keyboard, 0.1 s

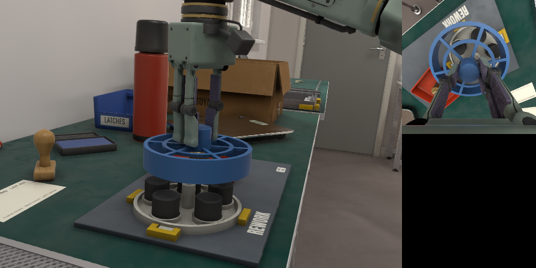R 4 121 551, 1 100 1, -76 1 -65, 35. Camera 247, 1 23 97, 100 -6 0

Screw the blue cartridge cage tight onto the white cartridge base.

> a1 f7 s3 q1 x35
